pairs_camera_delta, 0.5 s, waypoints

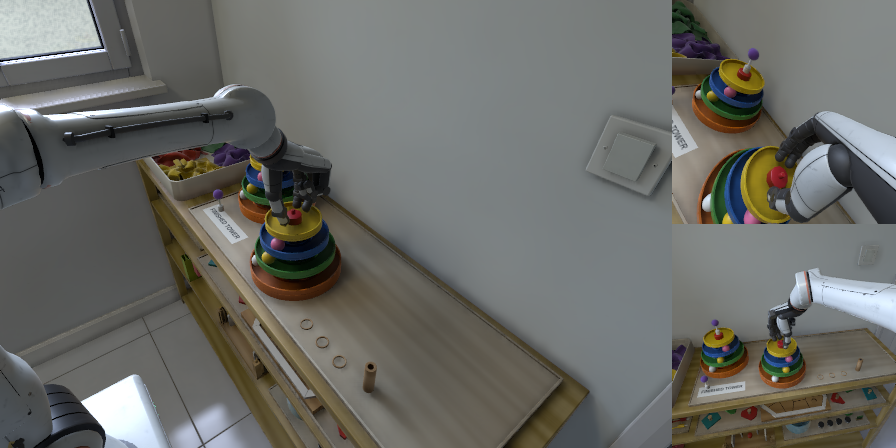R -92 -31 840, -1 80 60, 51 -52 69, 43, tips 21 35 176, 33 99 178, 9 99 178, -14 57 94, -30 55 84. Base. Camera 663, 2 -79 -61

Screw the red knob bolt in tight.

position x=+0 y=+1 z=-1 rotation rx=+0.9 ry=-24.9 rz=-18.5 grip=+1 thumb thumb_x=+0 thumb_y=+0 thumb_z=+0 middle middle_x=+0 middle_y=+0 middle_z=+0 ring ring_x=+0 ring_y=+0 ring_z=+0 little little_x=+0 little_y=+0 little_z=+0 | base forward=+0 left=+0 turn_left=+0.0
